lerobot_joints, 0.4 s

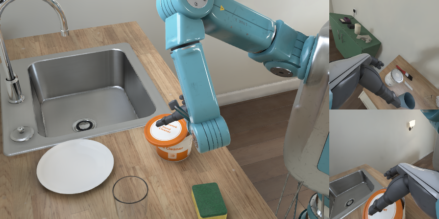R joints -31 136 4 129 -66 102 74, 202 -477 143, -21 -80 -56, -98 18 10, 96, tips 15 -9 124, 21 102 125, 4 102 126. L joints 70 24 -24 109 66 -93 95, 517 61 304, -6 -88 -48, -93 -13 35, 96, tips 15 12 123, 21 -106 124, 4 -106 125. Torso joints 311. Camera 929 -170 755, -72 -33 -61, -42 91 1
{"right_j1.pos": -31.5, "right_j2.pos": 135.7, "right_j3.pos": 4.0, "right_j4.pos": 128.8, "right_j5.pos": -65.9, "right_j6.pos": 102.0, "right_j7.pos": 74.0, "right_grip.pos": 100, "right_thumb_x.pos": 14.5, "right_thumb_y.pos": -8.5, "right_thumb_z.pos": 124.1, "right_index_x.pos": 20.7, "right_index_y.pos": 102.2, "right_index_z.pos": 125.2, "right_middle_x.pos": 4.4, "right_middle_y.pos": 102.1, "right_middle_z.pos": 125.8, "left_j1.pos": 69.9, "left_j2.pos": 24.1, "left_j3.pos": -24.0, "left_j4.pos": 109.3, "left_j5.pos": 65.8, "left_j6.pos": -93.3, "left_j7.pos": 95.5, "left_grip.pos": 100, "left_thumb_x.pos": 15.1, "left_thumb_y.pos": 11.9, "left_thumb_z.pos": 123.1, "left_index_x.pos": 21.2, "left_index_y.pos": -105.6, "left_index_z.pos": 124.3, "left_middle_x.pos": 4.1, "left_middle_y.pos": -106.1, "left_middle_z.pos": 125.3, "t1.pos": 310.5}

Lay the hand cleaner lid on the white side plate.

{"right_j1.pos": -35.9, "right_j2.pos": 136.0, "right_j3.pos": 6.2, "right_j4.pos": 120.8, "right_j5.pos": -64.6, "right_j6.pos": 105.6, "right_j7.pos": 63.8, "right_grip.pos": 100, "right_thumb_x.pos": 15.4, "right_thumb_y.pos": -15.8, "right_thumb_z.pos": 121.3, "right_index_x.pos": 20.7, "right_index_y.pos": 107.5, "right_index_z.pos": 123.0, "right_middle_x.pos": 4.3, "right_middle_y.pos": 108.0, "right_middle_z.pos": 124.1, "left_j1.pos": 69.8, "left_j2.pos": 24.1, "left_j3.pos": -24.0, "left_j4.pos": 109.3, "left_j5.pos": 65.8, "left_j6.pos": -93.3, "left_j7.pos": 95.5, "left_grip.pos": 100, "left_thumb_x.pos": 15.1, "left_thumb_y.pos": 11.9, "left_thumb_z.pos": 123.1, "left_index_x.pos": 21.2, "left_index_y.pos": -105.6, "left_index_z.pos": 124.3, "left_middle_x.pos": 4.1, "left_middle_y.pos": -106.1, "left_middle_z.pos": 125.3, "t1.pos": 310.5}
